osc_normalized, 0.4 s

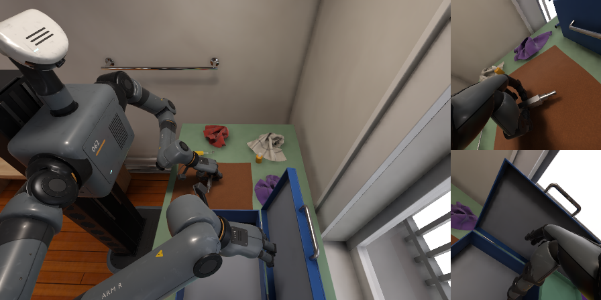R 538 -279 259, 0 0 -100, 100 0 0, 96, tips 17 -13 122, 29 106 123, 6 107 125, -18 107 121. L 405 72 17, 0 1 -100, -98 -22 0, 6, tips 17 -31 107, 25 -62 108, 6 -45 63, -13 -42 56. Base. Camera 512 -451 825, -4 65 -76, 100 5 -2

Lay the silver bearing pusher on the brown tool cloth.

[0.000, 0.000, 0.000, 0.000, 0.000, 0.000, -1.00, 0.000, 0.000, 0.000, 0.000, 0.000, 0.000, 0.000, 0.000, 0.000, 0.000, 0.000, 0.000, 0.004, 0.001, -0.051, 0.004, -0.019, 0.001, 1.00, 0.000, 0.000, 0.000, 0.000, 0.000, 0.000, 0.000, 0.000, 0.000, 0.000, 0.000, 0.000, 0.000, 0.000, 0.000]
